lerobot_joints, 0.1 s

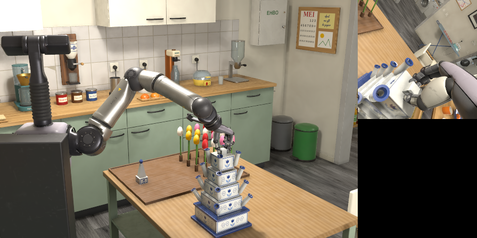R joints 153 30 -112 95 78 -61 -85, 58 -643 297, -3 -2 -100, 50 -86 1, 17, tips 13 22 104, 20 51 106, 6 51 105, -8 36 46. Torso joints 822. Base. Camera -1342 -463 833, 96 -1 -28, -2 -100 -1
{"j1.pos": 152.9, "j2.pos": 30.1, "j3.pos": -112.2, "j4.pos": 95.3, "j5.pos": 77.9, "j6.pos": -60.7, "j7.pos": -85.3, "grip.pos": 21, "thumb_x.pos": 13.1, "thumb_y.pos": 22.0, "thumb_z.pos": 104.2, "index_x.pos": 20.4, "index_y.pos": 51.5, "index_z.pos": 105.6, "middle_x.pos": 5.9, "middle_y.pos": 51.0, "middle_z.pos": 105.4, "ring_x.pos": -8.5, "ring_y.pos": 35.8, "ring_z.pos": 46.5, "t1.pos": 822.4, "forward.pos": 0.0, "left.pos": 0.0, "turn_left.pos": 0.0}

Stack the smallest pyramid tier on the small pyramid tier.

{"j1.pos": 153.0, "j2.pos": 30.4, "j3.pos": -111.8, "j4.pos": 96.1, "j5.pos": 78.3, "j6.pos": -59.9, "j7.pos": -86.3, "grip.pos": 3, "thumb_x.pos": 14.6, "thumb_y.pos": 41.2, "thumb_z.pos": 98.1, "index_x.pos": 18.9, "index_y.pos": 43.3, "index_z.pos": 103.1, "middle_x.pos": 4.8, "middle_y.pos": 39.8, "middle_z.pos": 100.0, "ring_x.pos": -8.5, "ring_y.pos": 35.4, "ring_z.pos": 46.8, "t1.pos": 822.5, "forward.pos": 0.0, "left.pos": 0.0, "turn_left.pos": 0.0}
